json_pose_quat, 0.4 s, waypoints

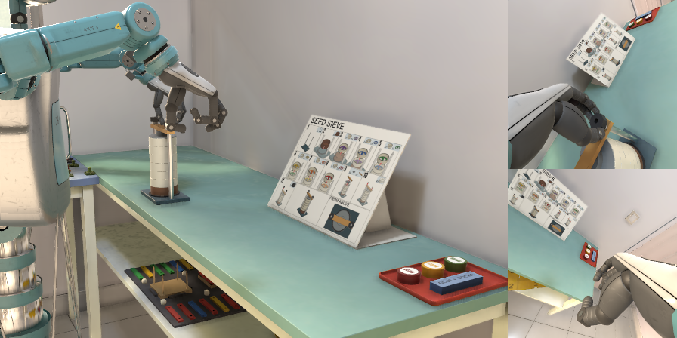R 411 -400 1099, 0 0 -100, 100 1 0, 21, tips 16 21 106, 17 72 107, 6 44 74. L 438 362 1024, -1 1 -100, -98 19 1, 24, tips 14 -27 124, 24 -67 125, 7 -66 125. Base. Camera 251 -1492 1273, 24 95 -21, 97 -24 0
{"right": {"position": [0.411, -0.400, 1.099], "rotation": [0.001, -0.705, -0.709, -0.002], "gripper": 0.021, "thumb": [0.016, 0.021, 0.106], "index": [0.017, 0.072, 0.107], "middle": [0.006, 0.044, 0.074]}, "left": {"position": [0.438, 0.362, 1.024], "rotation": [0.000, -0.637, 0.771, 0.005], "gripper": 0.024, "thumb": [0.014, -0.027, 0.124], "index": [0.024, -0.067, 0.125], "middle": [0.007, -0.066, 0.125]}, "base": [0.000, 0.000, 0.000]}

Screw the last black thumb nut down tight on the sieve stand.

{"right": {"position": [0.410, -0.400, 1.099], "gripper": 0.022, "thumb": [0.016, 0.021, 0.107], "index": [0.016, 0.072, 0.107]}, "left": {"position": [0.438, 0.362, 1.023], "rotation": [0.003, -0.312, 0.950, 0.003], "gripper": 0.009, "thumb": [0.016, -0.040, 0.121], "index": [0.023, -0.059, 0.124], "middle": [0.006, -0.059, 0.123]}}
